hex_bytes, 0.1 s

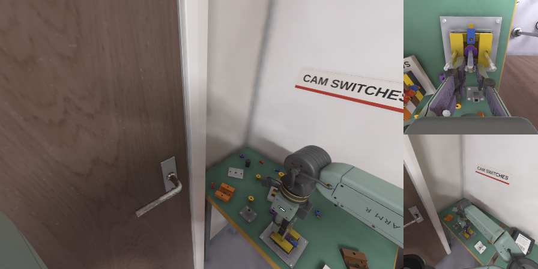R 231 496 267, 0 100 0, -77 0 -64, 18. Base. Camera 548, 0 55 84, 100 0 0

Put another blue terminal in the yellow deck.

800800800800800800C76800800800
